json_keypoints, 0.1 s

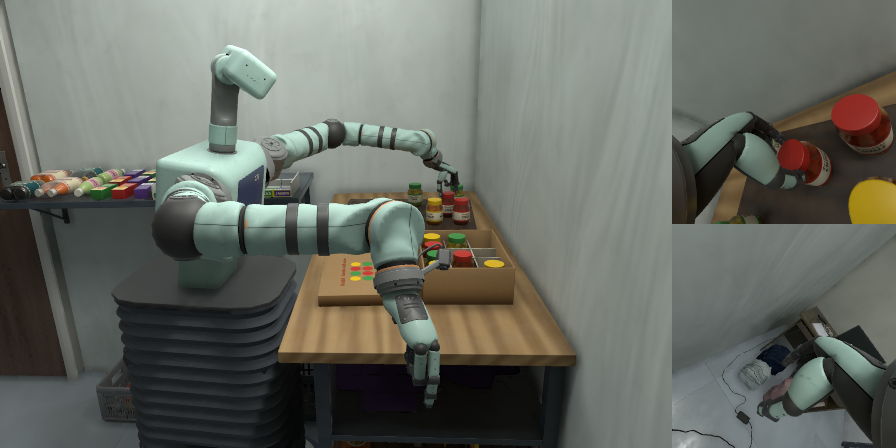R 531 -584 142, 0 0 -100, 33 -94 -1, 38, tips 12 5 104, 13 73 105, 5 37 62. L 592 565 88, 0 0 -100, -80 -60 0, 25, tips 12 -13 104, 13 -65 105, 5 -36 62. Base. Camera 543 -1170 546, -18 93 -31, 98 17 -4
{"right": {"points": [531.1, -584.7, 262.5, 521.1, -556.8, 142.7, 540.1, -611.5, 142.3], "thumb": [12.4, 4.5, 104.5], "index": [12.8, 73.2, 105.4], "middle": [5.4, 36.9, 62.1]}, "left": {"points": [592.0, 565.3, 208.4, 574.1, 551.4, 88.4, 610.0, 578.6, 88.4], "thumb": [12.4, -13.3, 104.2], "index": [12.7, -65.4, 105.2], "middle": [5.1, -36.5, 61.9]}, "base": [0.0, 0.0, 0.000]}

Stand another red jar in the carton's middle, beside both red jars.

{"right": {"points": [531.1, -584.7, 262.4, 521.1, -556.6, 142.6, 540.3, -611.8, 142.3], "thumb": [12.4, 4.9, 104.5], "index": [12.8, 72.6, 105.4], "middle": [5.4, 37.0, 61.7]}, "left": {"points": [592.0, 565.2, 209.6, 580.5, 556.1, 89.6, 603.8, 573.7, 89.6], "thumb": [14.4, -32.3, 100.3], "index": [14.8, -47.2, 101.4], "middle": [5.1, -36.4, 59.3]}, "base": [0.0, 0.0, -0.001]}
